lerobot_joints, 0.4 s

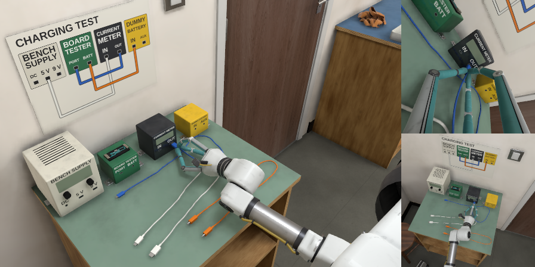R joints 3 6 -12 94 -18 -21 87, 711 -198 840, 96 7 -26, 18 -87 45, 2, tips 0 -9 199, 4 3 198, -7 4 199. Torso joints 387. Camera 13 280 1593, 60 -49 -64, -64 -77 -1
{"j1.pos": 3.0, "j2.pos": 5.5, "j3.pos": -12.5, "j4.pos": 93.8, "j5.pos": -18.4, "j6.pos": -21.0, "j7.pos": 87.1, "grip.pos": 1, "thumb_x.pos": 0.0, "thumb_y.pos": -8.7, "thumb_z.pos": 198.6, "index_x.pos": 4.2, "index_y.pos": 2.5, "index_z.pos": 198.1, "middle_x.pos": -6.9, "middle_y.pos": 4.4, "middle_z.pos": 198.5, "t1.pos": 387.0}

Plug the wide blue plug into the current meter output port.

{"j1.pos": 4.4, "j2.pos": 5.3, "j3.pos": -12.6, "j4.pos": 92.7, "j5.pos": -18.2, "j6.pos": -21.2, "j7.pos": 86.9, "grip.pos": 0, "thumb_x.pos": 0.0, "thumb_y.pos": -6.3, "thumb_z.pos": 197.8, "index_x.pos": 2.6, "index_y.pos": 1.4, "index_z.pos": 197.4, "middle_x.pos": -3.8, "middle_y.pos": 2.2, "middle_z.pos": 197.3, "t1.pos": 387.1}
